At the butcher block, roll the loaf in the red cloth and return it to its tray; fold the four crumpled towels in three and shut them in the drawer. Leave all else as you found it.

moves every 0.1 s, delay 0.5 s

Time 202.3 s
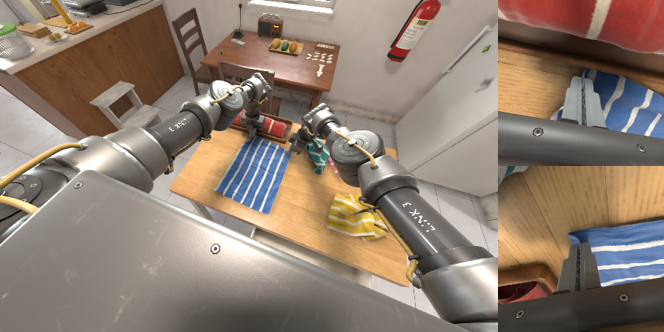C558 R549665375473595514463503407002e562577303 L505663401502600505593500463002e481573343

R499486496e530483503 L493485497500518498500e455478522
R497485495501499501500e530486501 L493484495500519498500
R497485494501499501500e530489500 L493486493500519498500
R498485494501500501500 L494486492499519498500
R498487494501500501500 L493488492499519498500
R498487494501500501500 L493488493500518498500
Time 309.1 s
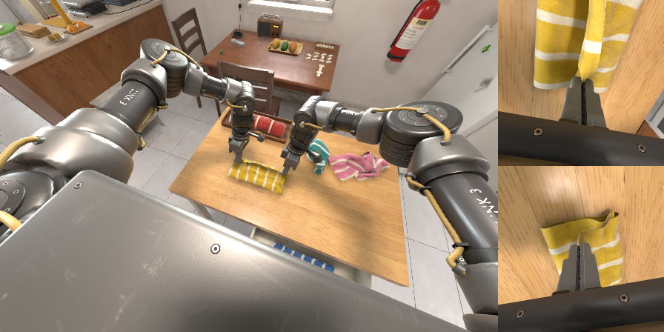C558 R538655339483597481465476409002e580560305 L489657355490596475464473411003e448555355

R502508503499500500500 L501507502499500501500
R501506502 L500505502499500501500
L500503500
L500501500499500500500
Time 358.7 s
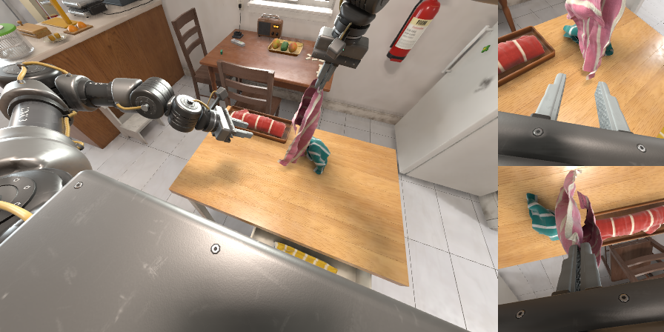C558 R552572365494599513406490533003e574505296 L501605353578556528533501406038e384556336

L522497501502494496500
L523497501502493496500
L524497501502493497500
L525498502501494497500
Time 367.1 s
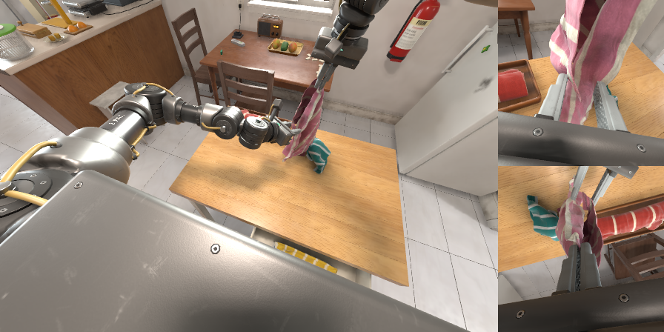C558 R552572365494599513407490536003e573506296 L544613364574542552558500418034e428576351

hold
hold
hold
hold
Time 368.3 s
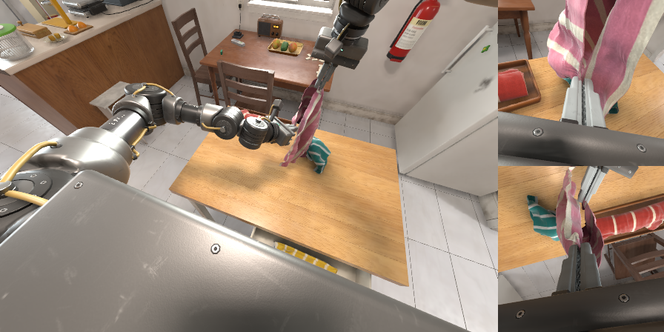C558 R552572365494599513407490536003e573506296 L544613364574542552558500418002e428576350

hold
hold
R499498497500497500500 L494498499499501501500
R499497495500494499500 L488496498498502503500
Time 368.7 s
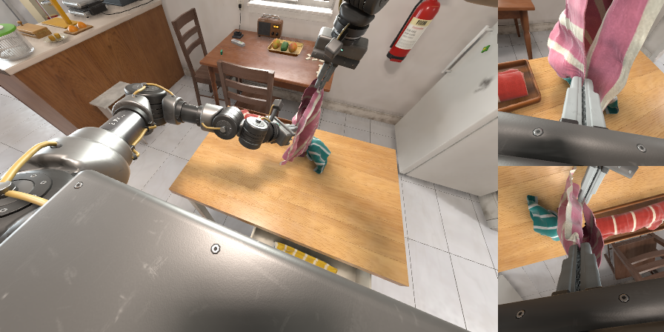C558 R552572365494599513407490536003e573506296 L544613364574542552558500418002e428576351

R498495494500491499500 L484495498498503504500
R497495494500491499500e501491495 L484495497498504504500
R497495494499491500500e501490493 L484495498498504503500
R497496493499491500500e501490494 L485493497498504503500
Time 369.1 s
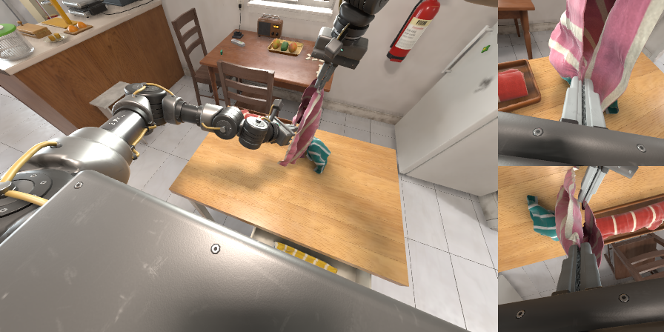C558 R552572365494599513407490535003e574506296 L543613364574543552557500418002e428576350

R497496493500491500500e501491496 L485493497498503504500
R497497493500490499500e502491495 L485493497498503504500
R497497493500490499500 L485493497498503504500
R496497492500491499500 L485493497497504504500
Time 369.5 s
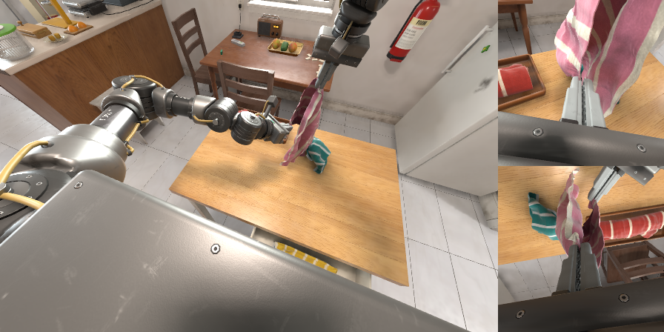C558 R552570363494599513404491526003e574504295 L538611363574547548554500416002e424571351

R496497492499491500500 L485492497498504504500
R496497492499491500500 L486492497498503504500
R497497492499490499500 L486491497498503503500
R497498492500490499500 L487491497498503504500
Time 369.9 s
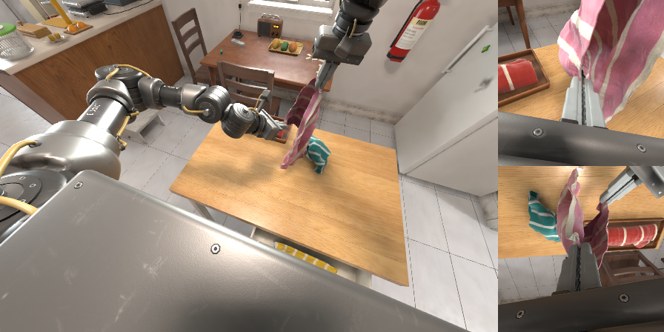C558 R550569361493599511401491513003e575500292 L532608362574552543550500414002e419565351

R496498492500490499500 L486490496498504507500
R495498491499489500500 L485490497499504510500
R495498491499489500500 L485490497499503512500
R495498490499488500500 L485489497500503513500
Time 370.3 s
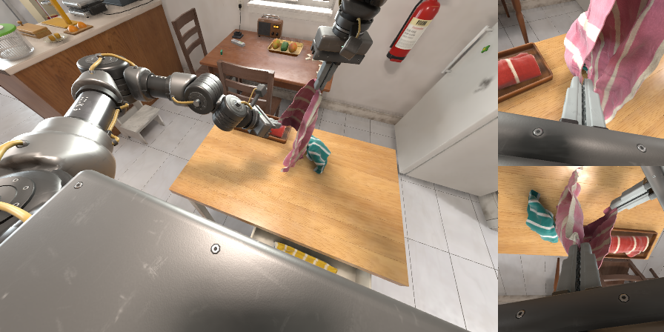C558 R549568358492599509400492501003e576498291 L527605361573556539547500412002e414559351

R495498490499488500500 L485488497500503513500
R495498489499488500500 L484487498500503513500e508464499
R494498489499489500500 L484486497500503513500
R494498489499489500500 L484485497500503513500
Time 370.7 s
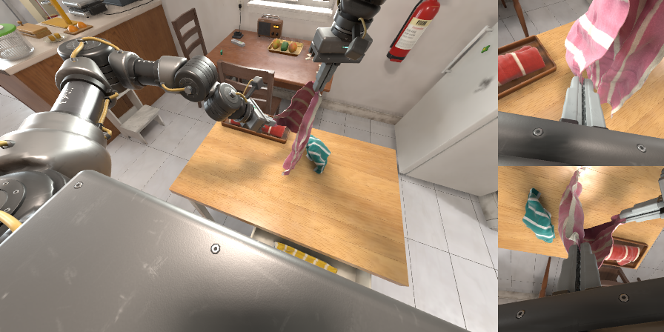C558 R547567354492599507401493486003e577496289 L520601360568565534542504409002e412548351

R494498489499488500500 L484484497500503513500
R494499489499488500500 L484485498500503513500
R494499489499488500500 L485485497499503513500
R494499489498489499500 L485486496499503513500
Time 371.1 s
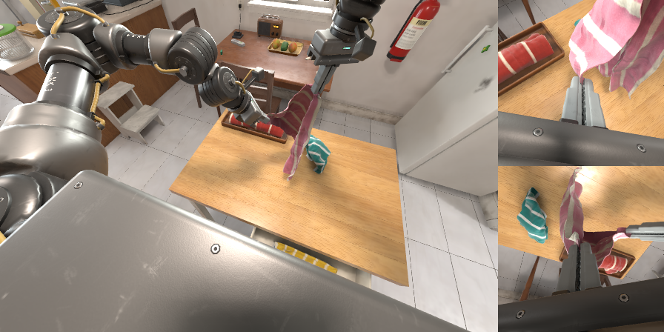C558 R545567351491599505404493472002e577494288 L515597359559574532538509408002e414538351

R494498489498489499500 L486485496500504513500
R494499489499489500500 L486486496500504513500e513470492
R494499489499488500500 L486487496500503513500e512466490
R495500488499488500500 L487488496499503513500e513463487
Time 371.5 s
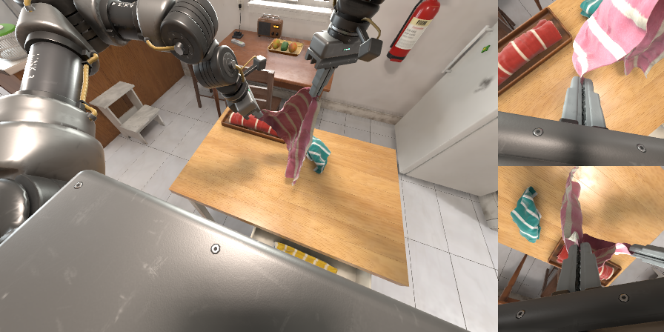C558 R543566347491600502409492458002e577492287 L509591358547583530532515406002e417526350

R495500488499489500500 L488488494498506512500e509468487
R494500488499490500500 L487488493496509511500e504476489
R493500488499490500500 L486488492495510510500e501479489
R492501488499490500500 L486488492494510509500e502479488
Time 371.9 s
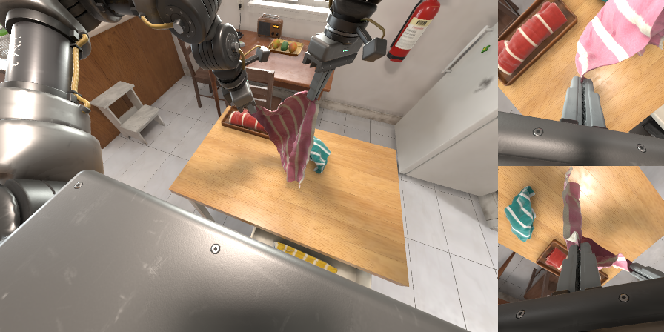C558 R540566343491600499417492445002e577490286 L503586356533590527525519405002e421517348

R493502487498490500500 L486488491494510510500e503479488
R494502486498490501500 L487487490493510510500e504483490
R494503486498490501500 L487488489494511510500e506482489
R494503487499490501500 L487488490494511510500e508479487
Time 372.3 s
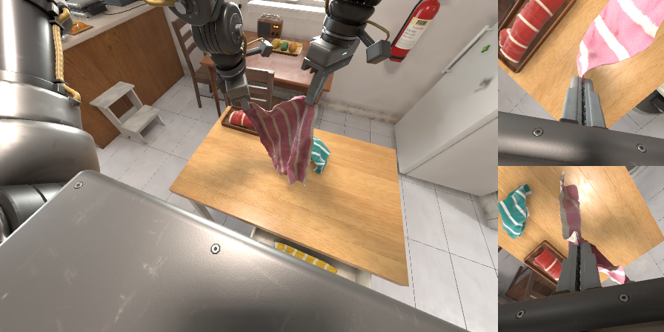C558 R538566338492600496425491434002e576489285 L498581354521595522513519403002e423505343

R494503487499490500500 L487488491494511510500e510479487
R494502488499490500500 L487489491494510510500e512480487
R494502489499490500500 L488490491494510510500e515480486
R495502490499490500500 L489491492494510510500e516482487
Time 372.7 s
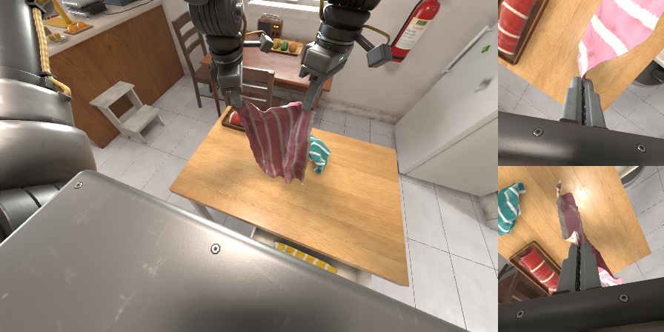C558 R536567333492599493435490425003e577488283 L493576351511599512498512401002e425497339

R496502491499490500500 L491492493494510510500
R497502492498490500500 L492493494494510510500
R497502494498490500500 L493495495494510510500e524488491
R498501496498491500500 L495497497494510509500e526486488
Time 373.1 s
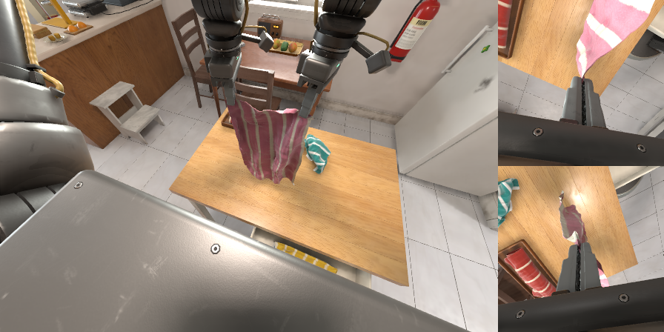C558 R533568329493599491445488417003e577487283 L488572347499600504483503401002e428490334

R499500498499494500500 L497498498496507506500e520489490
R501500499500497500500 L499499499498503503500
hold
hold
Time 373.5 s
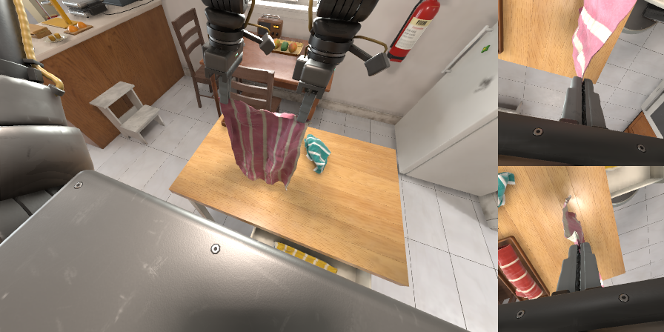C558 R532569325494599488457487411003e576486282 L484569345486599497471493405002e434484330

hold
hold
hold
hold
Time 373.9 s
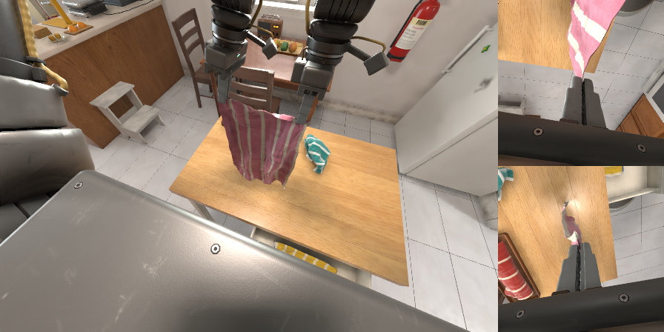C558 R531569325495599487463486408003e574486282 L483569344479597494464486408002e441480327

hold
hold
hold
hold
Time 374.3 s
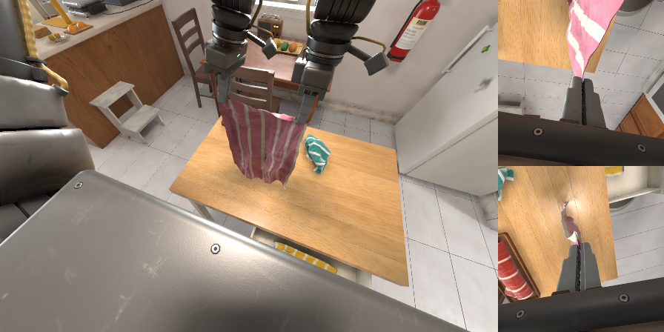C558 R531569325495599487463486408003e574486282 L483569344479597493464486408002e441480326

hold
hold
hold
hold
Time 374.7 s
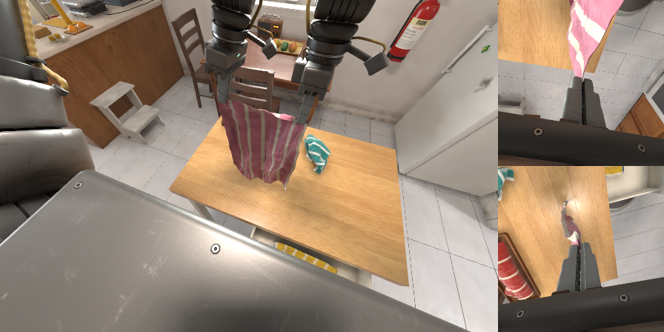C558 R531569325495599487463486408003e574486282 L483569344479597494464486408002e441480326

hold
hold
hold
hold
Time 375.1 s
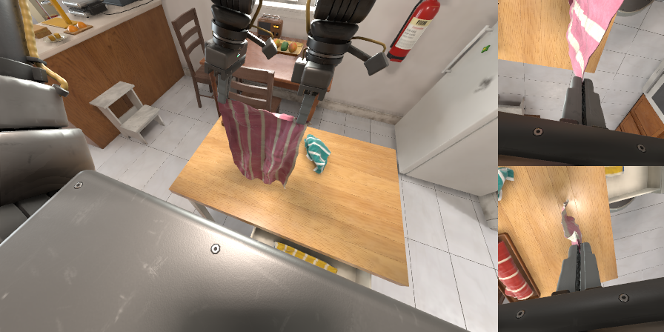C558 R531569325495599487463486408003e574486282 L483569344479597493464486408002e441480326

hold
hold
hold
R493500484499500501500 L493500484498500500500
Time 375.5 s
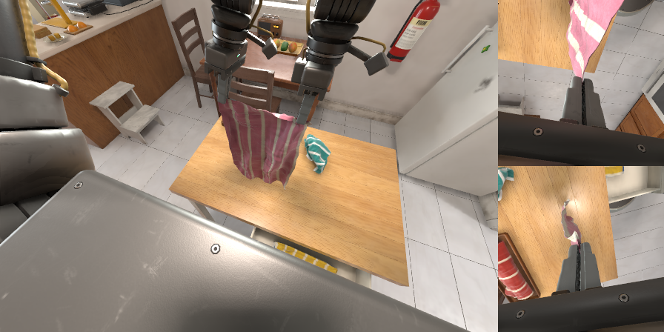C558 R531569325495599487463486408003e574486282 L483569344479597493464486408002e441480326

R487500468498500501500 L487500469497500499500
R484500459497499502500 L482501460496500498500
R484501459496499502500 L482501459495499498500
R485502463496500502500e510501498 L484502463495499499500
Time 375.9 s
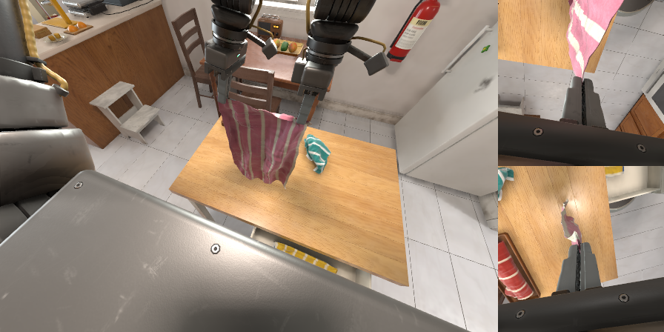C558 R531569325495599487463486408003e574486282 L483569344479597493464486408002e441480326

R487503467496500501500 L486503468494499499500
R489504471496500501500 L488504471494500499500e480503498
R490505473495500502500 L489505473494500499500e481504499
R491505476496500502500 L490505476495500499500e484504500
